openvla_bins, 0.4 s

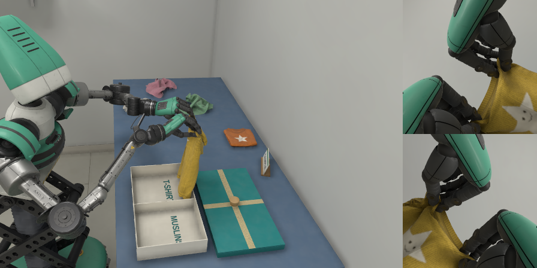R -22 -6 1298, 81 39 45, 34 -92 18, 0, tips 15 38 124, 22 53 127, 4 52 127, -13 47 122, -28 49 110. L -44 -55 1378, 80 38 46, -58 34 74, 0, tips 15 -41 123, 23 -51 126, 3 -49 127, -13 -47 121, -27 -49 109. Base. Camera 990, 7 -85 -52

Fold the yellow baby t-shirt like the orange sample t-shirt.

124 137 133 128 128 128 0 128 128 128 128 128 128 128 128 128 128 128 128 128 128 128 124 137 133 129 128 129 0 128 128 128 128 128 128 128 128 128 128 128 128 128 128 128 128 128 128
